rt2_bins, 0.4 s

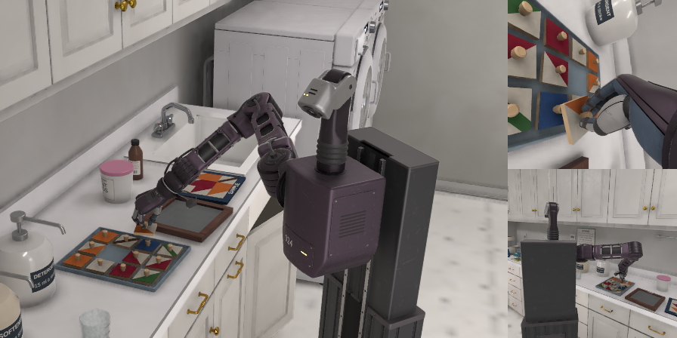R 265 -545 933, 0 -40 -91, 100 1 0, 8, tips 13 27 105, 20 47 106, 5 48 106, -8 35 49, -18 34 44. Base. Camera 879 1100 1865, -46 -79 -40, -87 49 4

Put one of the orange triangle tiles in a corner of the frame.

0 107 125 128 128 127 69 255 129 127 129 128 128 128 128 128 128 128 128 128 128 128 128 128 128 128
